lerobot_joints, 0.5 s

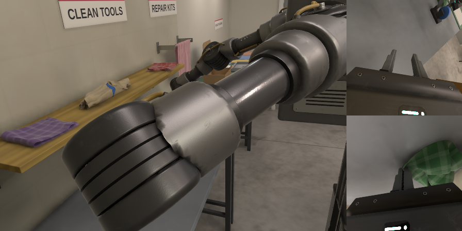R joints 72 20 -132 39 -48 -3 -151, 636 -456 22, 17 -39 -91, 98 12 13, 2. L joints 76 63 -122 108 -5 4 -93, 478 278 152, 35 -66 -66, -66 -67 33, 39. Torso joints 939. Base. Camera 128 759 637, 38 -84 -38, -92 -38 -8
{"right_j1.pos": 71.6, "right_j2.pos": 19.8, "right_j3.pos": -132.0, "right_j4.pos": 39.3, "right_j5.pos": -48.2, "right_j6.pos": -3.1, "right_j7.pos": -150.7, "right_grip.pos": 2, "left_j1.pos": 75.6, "left_j2.pos": 63.5, "left_j3.pos": -121.6, "left_j4.pos": 107.5, "left_j5.pos": -4.8, "left_j6.pos": 4.3, "left_j7.pos": -93.4, "left_grip.pos": 35, "t1.pos": 939.2, "forward.pos": 0.0, "left.pos": 0.0, "turn_left.pos": 0.0}

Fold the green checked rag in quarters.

{"right_j1.pos": 75.2, "right_j2.pos": 23.7, "right_j3.pos": -130.8, "right_j4.pos": 50.0, "right_j5.pos": -49.9, "right_j6.pos": -8.6, "right_j7.pos": -147.1, "right_grip.pos": 0, "left_j1.pos": 75.6, "left_j2.pos": 63.5, "left_j3.pos": -121.6, "left_j4.pos": 107.5, "left_j5.pos": -4.8, "left_j6.pos": 4.2, "left_j7.pos": -93.4, "left_grip.pos": 35, "t1.pos": 939.2, "forward.pos": 0.0, "left.pos": 0.0, "turn_left.pos": 0.0}
